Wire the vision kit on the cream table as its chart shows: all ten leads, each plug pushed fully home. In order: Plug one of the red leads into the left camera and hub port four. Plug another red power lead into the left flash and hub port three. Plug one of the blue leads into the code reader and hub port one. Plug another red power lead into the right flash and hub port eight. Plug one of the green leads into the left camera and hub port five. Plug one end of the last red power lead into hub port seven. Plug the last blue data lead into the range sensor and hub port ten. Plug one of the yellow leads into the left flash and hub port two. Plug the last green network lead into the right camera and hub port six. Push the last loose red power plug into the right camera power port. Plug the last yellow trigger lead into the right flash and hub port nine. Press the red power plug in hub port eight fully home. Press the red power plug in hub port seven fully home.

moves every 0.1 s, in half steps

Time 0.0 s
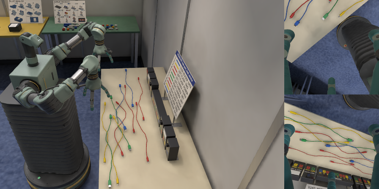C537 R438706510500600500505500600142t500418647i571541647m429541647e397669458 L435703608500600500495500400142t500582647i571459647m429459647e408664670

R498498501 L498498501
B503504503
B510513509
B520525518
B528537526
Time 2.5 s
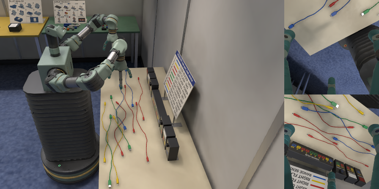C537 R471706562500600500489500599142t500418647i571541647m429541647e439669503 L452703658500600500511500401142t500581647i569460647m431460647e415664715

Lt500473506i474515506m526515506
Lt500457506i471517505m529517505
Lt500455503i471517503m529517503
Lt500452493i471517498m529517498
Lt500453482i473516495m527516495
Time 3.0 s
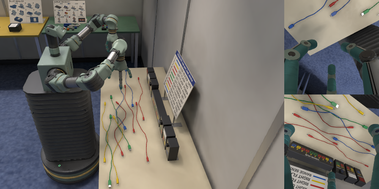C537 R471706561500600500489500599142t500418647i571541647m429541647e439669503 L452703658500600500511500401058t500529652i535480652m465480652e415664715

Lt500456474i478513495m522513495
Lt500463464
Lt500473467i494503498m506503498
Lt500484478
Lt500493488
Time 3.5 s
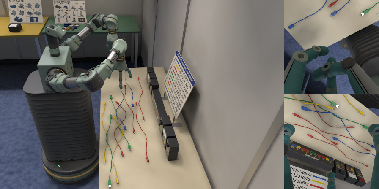C537 R471706561500600500489500599142t500418647i571541647m429541647e439669503 L452703658500600500511500401023t500473608i514492647m486492647e415664715

hold
Lt500500497
Lt500500497
hold
L496496499
L494496500
hold
Lt500500501
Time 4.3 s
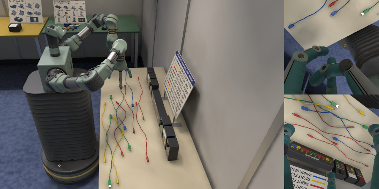C537 R471706561500600500489500599142t500418647i571541647m429541647e439669503 L451703658500600500511500401024t500471601i513492647m487492647e415664715

hold
hold
Rt500506500i493496501m507496501 Lt500500501
Rt500522505i478487505m522487505
Rt500543507i471483506m529483506
Rt500544504i471483503m529483503
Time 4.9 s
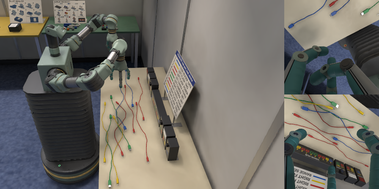C537 R471706561500600500489500599108t500438651i554531651m446531651e439669503 L451703658500600500511500401024t500471602i513492647m487492647e415664715

Rt500547495i471483499m529483499
Rt500548483i471484495m529484495
Rt500544476i476486495m524486495
Rt500538466
Rt500529465
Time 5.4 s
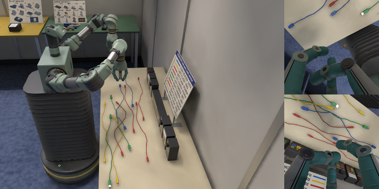C537 R471706561500600500489500599017t500515623i515509647m485509647e439669503 L451703658500600500511500401024t500471602i513492647m487492647e415664715

Rt500518475
Rt500509487
Rt500502494
hold
Rt500500498
Rt500500498
hold
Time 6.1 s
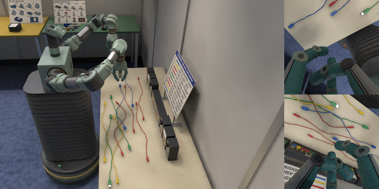C537 R471706561500600500489500599023t500528602i513508647m487508647e439669503 L451703658500600500511500401024t500471602i513492647m487492647e415664715

R496496499
R494494500
hold
Rt500500501
hold
R498498501t500500501
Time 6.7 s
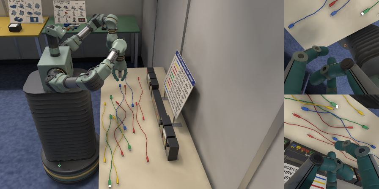C537 R471705561500600500489500599023t500528602i513508647m487508647e438669503 L451703658500600500511500401024t500471602i513492647m487492647e415664715

hold
R500500500 L500500500499492498500
R502506499496500499500 L503504501497476497500
R503510497493500498500 L505510503496462493500
R504512499489500499500 L508514504493452492500
R504512499489500499500 L508516506493450492500
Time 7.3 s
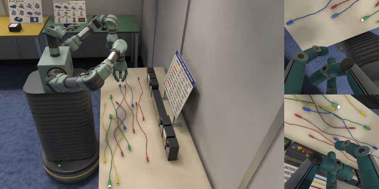C537 R472707561500600497489503599023t500528602i513508647m487508647e439669504 L452704658502600498527498404024t500471602i513492647m487492647e416667716

R504512499491500499500 L508514506493448492500
R503512497491500499500 L508512504493448492500
R503512497491500499500 L507512502493448492500
R503510497491500499500 L507512502493448492500
R503510497491500499500 L508514504493448492500
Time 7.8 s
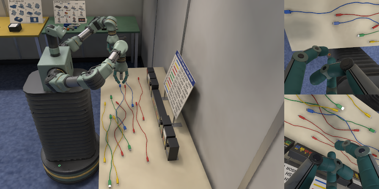C537 R473710560501600491489509599023t500528602i513508647m487508647e440668506 L455707659509599496558491419024t500471602i513492647m487492647e416671719

R504510499491500499500 L508514504493448492500
R504512499491500499500 L508514504495448491500
R503512497491500499500 L507514502495448491500
R505512496491500499500 L507512502495450491500
R505512496491500497500 L507512502495450491500
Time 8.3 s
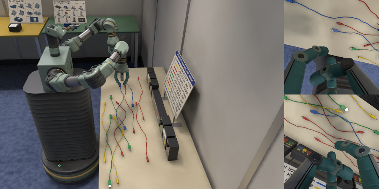C537 R474712560501599485489515598023t500528602i513508647m487508647e441668508 L457710660516599496582484445024t500471602i513492647m487492647e416675720

R503512497491500497500 L509512501495448491500
R504512499491500499500 L509514501495448491500
R503512497491500499500 L509514501495448491500
R505512496489500499500 L507514502497448490500
R505512496489500499500 L507514502499448490500
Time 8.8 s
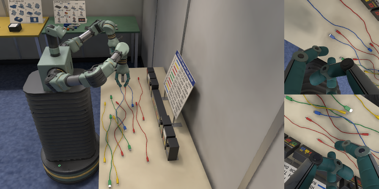C537 R476715559502598479489521597023t500528602i513508647m487508647e442667510 L459713660523597500595478477024t500471602i513492647m487492647e418678720

R503512497489500499500 L507514502499448492500
R504512499491500499500 L508514499501448491500e520512485
R504512499489500497500 L509514501501448491500
R505514496489500497500 L509514501501448491500
R505512496489500497500 L509514501503448491500
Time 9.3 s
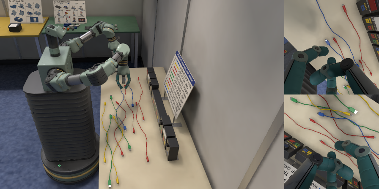C537 R477718559503596471489529595023t500528602i513508647m487508647e443667513 L461717661527596509595472511024t500471602i513492647m487492647e421680718

R505512496489500499500 L508514499503450491500
R504512499489500499500 L508514499505450490500e517488476
R506512498491500499500 L508514499505450490500e517484474
R503512497491500499500 L511514501505448490500e516480472
R505512496491500497500 L511514501505448490500e515476470
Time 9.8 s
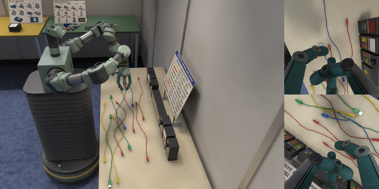C537 R478721558504594465490535593023t500528602i513508647m487508647e444667516 L463720661528594522584465542024t500471602i513492647m487492647e424678713

R503512497489500497500 L511514501508448491500e516474465
R504512499489500497500 L509512501508448491500e515470462
R504512499489500499500 L509512501508448491500e516472459
R504512499489500499500 L509512501508450491500e518472457
R503512497489500499500 L510512499510450493500e521480455
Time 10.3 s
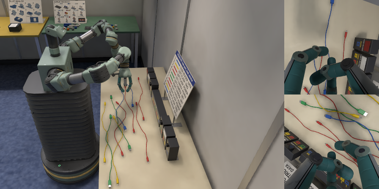C537 R480723557505591459490541590023t500528602i513508647m487508647e446667519 L466723662524591534564459565024t500471602i513492647m487492647e426672707

R503512497489500499500 L510514499510450493500e521480453
R505512496491500499500 L509514501510448493500e521484453
R505512496491500499500 L509514501510448493500e521486453
R504512499489500497500 L509512501510448493500e519486454
R504512499489500497500 L511512501510450493500e521492453
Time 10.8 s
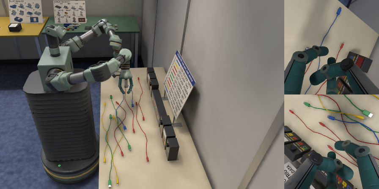C537 R481726556505588452490548587023t500528602i513508647m487508647e447667522 L468726663513587548534451580024t500471602i513492647m487492647e430668698

R504512499489500497500 L511514503510450491500e521498455
R503512497489500499500 L511514503510450491500
R504512499489500499500 L511514503510448491500e522504457
R506512498489500499500 L511514503508448493500e522506457
R504510499491500499500 L509512501506458494500e517506463
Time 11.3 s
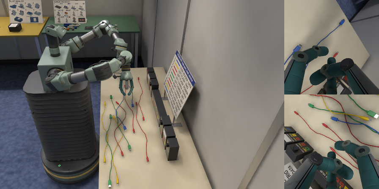C537 R482729556506584445491555583023t500528602i513508647m487508647e449667526 L470729663499583556502444583024t500471602i513492647m487492647e434667689

L504508501505472496500
hold
hold
hold
hold
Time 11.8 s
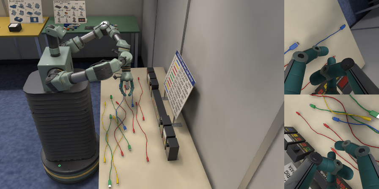C537 R483730556506582443491557582023t500528602i513508647m487508647e449668527 L471730663493582557491442581024t500471602i513492647m487492647e435668686

R511512503 L511510503500502500500
R527526504498502501500 L527524506
R546544506 L547542508500504500500
R559556508 L560556510
R573568510499504498500 L573570510500504500500
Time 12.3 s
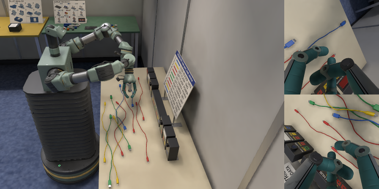C537 R489736556505582443491558581023t500528602i513508647m487508647e452672530 L477736664494582557492442581024t500471602i513492647m487492647e438672685

R581578512 L581578512499504498500
R585582510499504498500 L588582512499506498500
R585584510500504500500 L588582514499506498500
R575580510 L580578512
R561574508 L571574511499504498500
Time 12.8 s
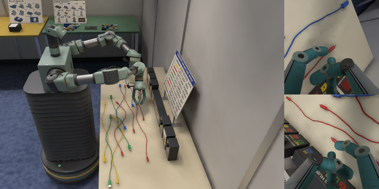C537 R505752558503582442494558581023t500528602i513508647m487508647e458686541 L494752666495582557494443582024t500471602i513492647m487492647e444686677

R542566505 L556568509
R524560503501500497500 L544560507
R509550501 L533550504
R501542502 L524540503
R498526501499500498500 L513526502
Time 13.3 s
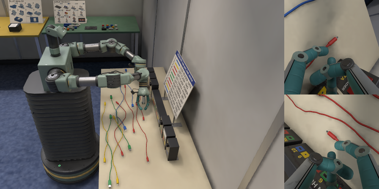C537 R511764559503582443495557582023t500528602i513508647m487508647e460696545 L504764668496582557495443582024t500471602i513492647m487492647e447698670

hold
hold
hold
hold
R496512493487498500500 L496512506513500502500
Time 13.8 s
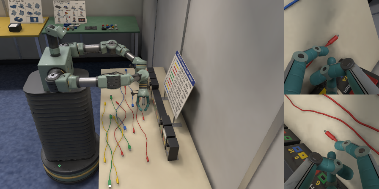C537 R511766559504582442495558581023t500528602i513508647m487508647e460698546 L505766668497582557495443582024t500471602i513492647m487492647e447699669

R498526488477496499500 L493526511526500502500
R498542482474496498500 L493542517528500502500
R500544479480498498500 L494546521521500501500
R500540479 L494540521
R496530482 L493532519
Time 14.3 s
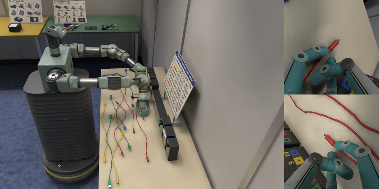C537 R512774555505573432494568573023t500528602i513508647m487508647e460703550 L504774671495573568496432573024t500471602i513492647m487492647e448706664

R496520482 L493520519
R496514482 L493514519
R500510485 L497510516
R499508490 L497508511
Ri500501500m500501500
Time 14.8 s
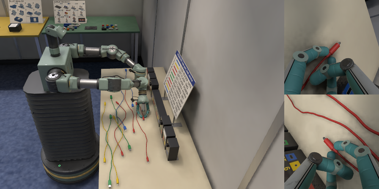C537 R512776553506573432494568573021t500528602i513506646m488506646e460705548 L504776674496573568496432573022t500471602i513493646m487493646e448708666

Ri501503500m499503500 Li500499501m499499501
Ri502505501m498505501 Li501497502m498497502
R497502497i503507502m497507502 Li502495503m497496503
Ri504508503m496508503 Li503493503m496494504
Ri504509503m495509503 Li504492503m495493504
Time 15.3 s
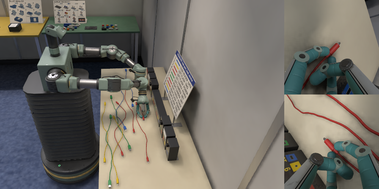C537 R512776552506573432495568573022t500528602i513507646m487507646e460705548 L504776674496573568495432573021t500471602i512493647m488493647e448708666

R497504499 Lt500500499i483507491m516507492
Li482508490m517508490
Li484507491m516507491
Rt500500499i501500501m499500501 Li488502494m512502494
Ri501500502m498500502 Lt500500501i489500495m512499495
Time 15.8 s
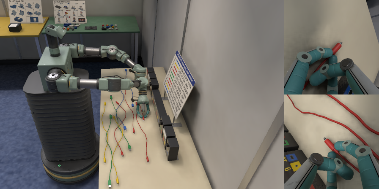C537 R512776553505573432494568573022t500528602i513507646m488507646e460705548 L504777675496573568496432573014t500471601i508498644m491498645e448709666

Rt500500501m497500503 L496496499
Rt500500501i502503503m496502504
Ri502506503m495504504
Ri503509503m494508504
hold
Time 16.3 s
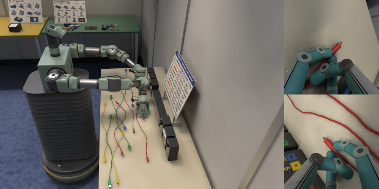C537 R512776553506573432494568573021t500528602i512506647m487505647e460705548 L504777675496573568496432573015t500471602i508497644m491497645e448709666

hold
hold
Rt500500498i491496497m509496496
Rt500500499i482491489m517492490
hold
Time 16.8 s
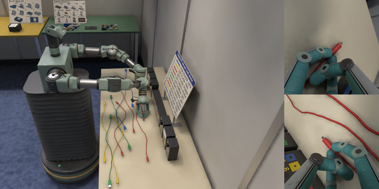C537 R512777552505573432494568573015t500528601i508502645m491502645e460706548 L504777674495573568496432573015t500471602i508497644m491497645e448709666

Rt500500501i488496492m513496492
Ri490500494m512500494
Rt500500501i490501495m511500495
hold
hold
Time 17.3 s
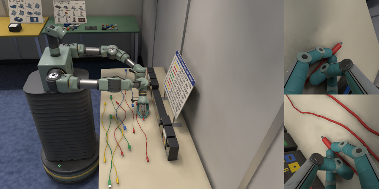C537 R512777552505573432494568573014t500528602i509502644m492501644e460706548 L504777674496573568496432573015t500471602i508497644m491497645e448708666

hold
hold
R497480503 L497480499
R496462506500496500500 L496464495500502500500
R494448506500486500500 L491448486500514500500
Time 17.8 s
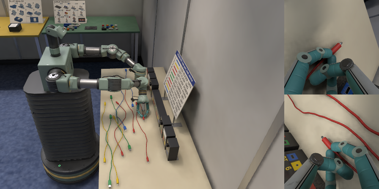C537 R512774553506573432494568573015t500529602i509502644m492501644e460704548 L504774674496573568496432573014t500471602i507497644m493497645e448707666

R490444503500472500500 L484444478500526500500
R487450500500460500500 L477450474500538500500
R485456499500454500500 L476456470498542501500
R485464499500452500500 L474464471498544501500t500500499
R485470500500452500500 L476470470498544501500t500501498
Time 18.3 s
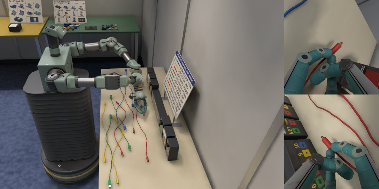C537 R510766553524573436474568569014t500528602i509502644m492501644e459694539 L501766669513573567515432572014t500471602i507497644m493497645e446696674

R486476502500452500500 L478476469498544501500
R487478506500450500500 L479478469498544501500
R487480511500450500500 L483480468498542501500e492484526
R488482514500450500500 L485482465499542503500e493492523
R488484516500452500500 L486484458499542503500e495494516
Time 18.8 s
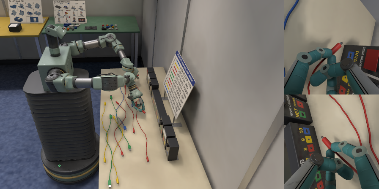C537 R509762554542573446455568558014t500529602i509502644m492501644e456689529 L498762663530574560534433566013t500472600i507497644m493497645e444690681

R490488520499454498500 L489486453499546503500e495492512
R491490524499454498500 L493488446498548501500
R490492526500452500500 L496490441498548501500
R490492533500452500500 L499494437498548501500
R490494535500450500500 L500496435498548501500
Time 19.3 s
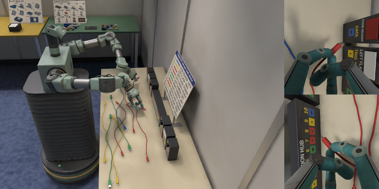C537 R508761560557573462439568540014t500528602i508502644m492501644e454687522 L498761652546575548553434553013t500472601i507497644m493497645e443688682

R491496538500452500500 L504496434498548501500
R493498538500452500500 L504498434498548501500
R493498538500452500500 L506498433498548501500
R495500537500452500500 L508502434498548501500
R500504538502452499500 L512502439498546501500
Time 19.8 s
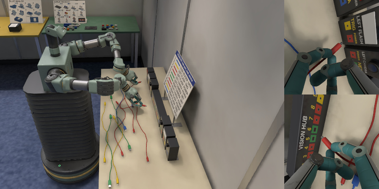C537 R507761568567573485429568516014t500529602i508502644m492501644e452688516 L500761637559576528569435531013t500472600i507497644m493496645e443689682

R505508541502452499500 L518506444498544501500
R513516540500452500500 L526512452498542501500
R524524541499452498500 L537520459498540501500
R538530534499460498500 L549526469498534501500
R547532527502470499500 L555526480498526501500
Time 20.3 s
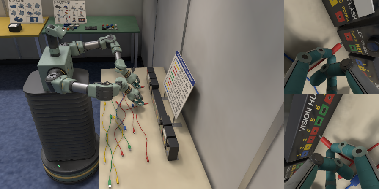C537 R512765576568573506428569493013t500528602i507503644m493501644e451693512 L507765627563577510576436512013t500472601i507497644m493496645e444694682

R548526518502482499500 L552524492500516500500
R542520512 L544520499
R527512506 L528512502499504498500
hold
hold
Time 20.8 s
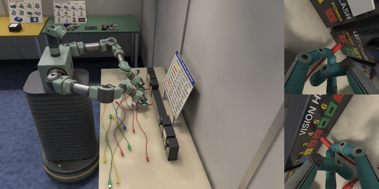C537 R519769578568573510428569490013t500529602i507503644m493501644e452698513 L514768626564577507576436508013t500472600i507497644m493496645e445699681

hold
hold
R499494503497500509500
R499490503493498519500
R499484504492496528500
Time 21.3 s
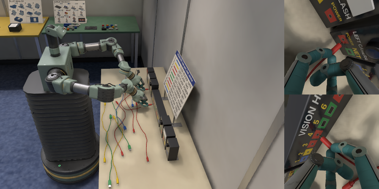C537 R519769578565575510426566489013t500528602i507503644m493501644e452697514 L514768626564576507576435508013t500472601i507497644m493496645e445700681

R497484505493496530500
R497486505497496522500
hold
hold
R496496501
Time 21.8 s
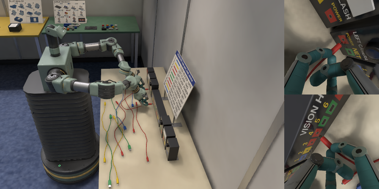C537 R519768579554584509418555485013t500529602i507503644m493501644e453693516 L514768626564576507576435508013t500472600i507497644m493496645e445700681

hold
hold
hold
R501500502 L499498504
R504502501 L500500506
R507502502 L502500508
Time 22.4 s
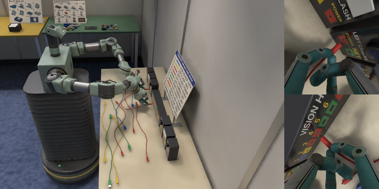C537 R519768579554584509418555485013t500528602i507503644m493501644e453694516 L514768627564576507576435508013t500472600i507497644m493496645e445700682

R509500501 L504500507
R508498504e504498513 L506498504
R507498502e504496513 L507496502
R507494502500500500500e504496513 L506492500498498507500
R504492501e502500508 L506488500498498513500
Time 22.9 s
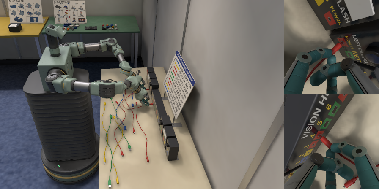C537 R521768579554584509418555485013t500529602i507503644m493501644e454693518 L516769627564577507576436508013t500472600i507497645m493496645e445700682

R504492501e506506511 L509488501499496515500
R507492502 L509490503
R511492503 L512492505
R513494502 L514494504500500500500
R513494502 L512496505
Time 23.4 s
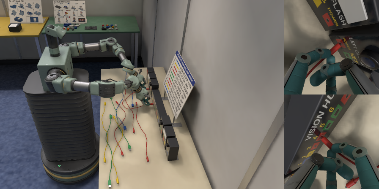C537 R522767579554584509417554485014t500528602i507505644m493504645e454693519 L517767627558581507581442510015t500472600i507494645m493494645e445699680

R509496501500500500500
R507498502
Lt500499501
hold
Lt500499502
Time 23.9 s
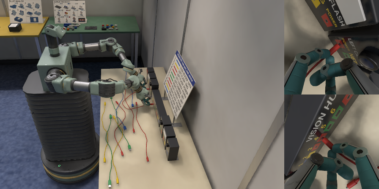C537 R523767579553584509417554485015t500529602i507506644m493505645e454693519 L517767627558581507581442509016t500472601i507493645m493492645e445699679

R507496502 L510496505t500500501
R513494502 L514494506
R520492504 L521492506
R527490504 L525492507
R528492503t500500499 L530492507
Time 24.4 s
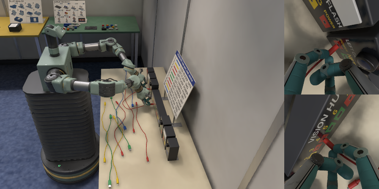C537 R524767579553585509417553485018t500528602i507509645m492508645e455693520 L518766627558581507581442509020t500472602i508490646m493489646e446699679

R532492502t500500498i491492494m510492494 L532494509
R530494503m510490493 L532496509
Ri490491494m510490494
R520498502t500500501i490492494m511490493 L520498508
hold
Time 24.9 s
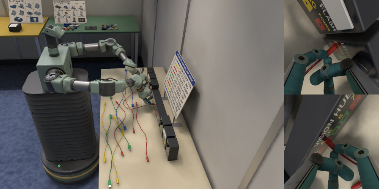C537 R526766579552585509416553485022t500528601i508511645m491512647e455694522 L521766627557582507581443510024t500472602i508486646m492486646e446700677

hold
hold
R506502500 L508502506
R496506499 L499506504
R487508500 L492508502
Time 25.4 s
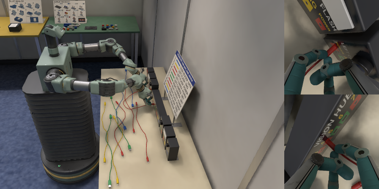C537 R526766579552585509417553485021t500528602i508510645m491511647e455694521 L520766627557582507581442510023t500472602i508488646m492487646e446700678

R483508499 L486510502
R485506500
L492504502
Rm510497495
hold
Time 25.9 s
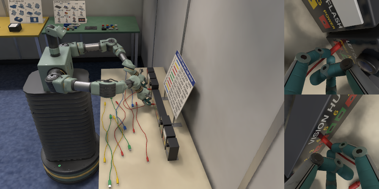C537 R524767579553584509417554485015t500529602i507504644m492503645e455694519 L519767627558581507581441510016t500472602i508494645m492494645e446700679

Rt500500501i490499495m510499495 Li489503494
hold
Rm510500495 Lt500500499i508495500m492495500
Lt500500498i509495499m491495499
hold
